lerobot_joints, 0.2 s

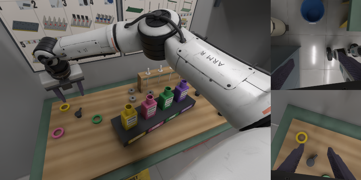R joints 102 3 -112 61 -85 67 58, 634 -19 110, 33 0 -94, -1 -100 0, 68. L joints 126 102 -122 143 -92 97 -137, 250 360 98, 0 0 -100, 0 -100 0, 128. Torso joints 390. Base. Head -32 42. Camera 141 -44 506, 63 -40 -67, -53 -85 0
{"right_j1.pos": 101.9, "right_j2.pos": 3.4, "right_j3.pos": -112.5, "right_j4.pos": 60.8, "right_j5.pos": -85.2, "right_j6.pos": 66.7, "right_j7.pos": 58.3, "right_grip.pos": 53, "left_j1.pos": 125.9, "left_j2.pos": 101.7, "left_j3.pos": -122.2, "left_j4.pos": 142.9, "left_j5.pos": -91.7, "left_j6.pos": 97.4, "left_j7.pos": -136.9, "left_grip.pos": 100, "t1.pos": 390.4, "forward.pos": 0.0, "left.pos": 0.0, "turn_left.pos": 0.0, "pan.pos": -32.0, "tilt.pos": 41.8}

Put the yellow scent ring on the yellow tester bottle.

{"right_j1.pos": 97.7, "right_j2.pos": -5.4, "right_j3.pos": -112.4, "right_j4.pos": 47.9, "right_j5.pos": -86.4, "right_j6.pos": 65.2, "right_j7.pos": 55.7, "right_grip.pos": 53, "left_j1.pos": 125.9, "left_j2.pos": 101.8, "left_j3.pos": -122.1, "left_j4.pos": 142.9, "left_j5.pos": -91.6, "left_j6.pos": 97.4, "left_j7.pos": -136.9, "left_grip.pos": 100, "t1.pos": 390.4, "forward.pos": -0.2, "left.pos": 0.0, "turn_left.pos": 0.0, "pan.pos": -32.0, "tilt.pos": 41.8}
